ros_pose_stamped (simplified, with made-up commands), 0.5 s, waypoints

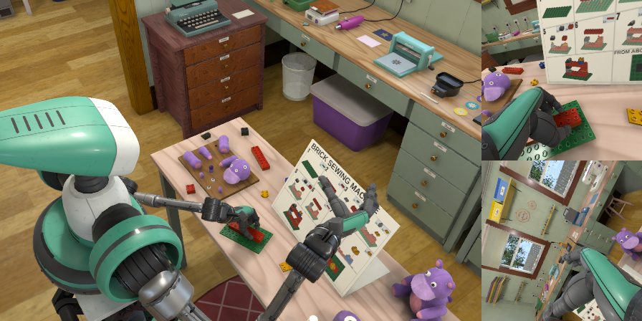R 454 -365 530, 59 79 13, 79 -55 -27, 96, tips 15 -12 123, 21 106 124, 4 106 125, -13 107 122, -28 104 102. L 433 -49 34, 16 -35 -92, -92 -39 -1, 13, tips 15 -29 124, 15 -68 125, 7 -45 63, -10 -42 56, -22 -42 51. Base. Camera -124 -786 1254, 41 59 -69, 82 -58 -1
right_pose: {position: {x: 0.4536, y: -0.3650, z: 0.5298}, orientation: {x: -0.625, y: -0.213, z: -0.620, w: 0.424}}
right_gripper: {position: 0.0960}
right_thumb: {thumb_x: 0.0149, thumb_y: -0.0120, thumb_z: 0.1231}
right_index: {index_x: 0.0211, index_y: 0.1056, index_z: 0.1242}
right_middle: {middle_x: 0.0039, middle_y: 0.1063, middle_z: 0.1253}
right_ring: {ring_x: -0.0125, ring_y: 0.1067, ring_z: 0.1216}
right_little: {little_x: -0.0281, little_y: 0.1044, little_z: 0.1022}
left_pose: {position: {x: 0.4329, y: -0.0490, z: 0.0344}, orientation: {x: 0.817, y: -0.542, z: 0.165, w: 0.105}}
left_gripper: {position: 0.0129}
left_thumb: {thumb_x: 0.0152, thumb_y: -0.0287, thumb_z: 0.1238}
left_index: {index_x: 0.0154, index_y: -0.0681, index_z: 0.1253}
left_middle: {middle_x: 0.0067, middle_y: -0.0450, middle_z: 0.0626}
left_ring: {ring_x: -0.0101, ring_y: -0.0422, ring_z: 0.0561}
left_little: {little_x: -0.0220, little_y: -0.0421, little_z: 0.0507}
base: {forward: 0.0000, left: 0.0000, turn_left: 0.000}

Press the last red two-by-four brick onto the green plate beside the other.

right_pose: {position: {x: 0.4537, y: -0.3650, z: 0.5299}, orientation: {x: -0.625, y: -0.213, z: -0.620, w: 0.424}}
left_pose: {position: {x: 0.4345, y: -0.0485, z: 0.0330}, orientation: {x: 0.815, y: -0.544, z: 0.166, w: 0.108}}
left_gripper: {position: 0.0005}
left_thumb: {thumb_x: 0.0200, thumb_y: -0.0688, thumb_z: 0.1040}
left_index: {index_x: 0.0224, index_y: -0.0259, index_z: 0.1032}
left_middle: {middle_x: 0.0067, middle_y: -0.0450, middle_z: 0.0625}
left_ring: {ring_x: -0.0106, ring_y: -0.0417, ring_z: 0.0568}
left_little: {little_x: -0.0216, little_y: -0.0421, little_z: 0.0506}
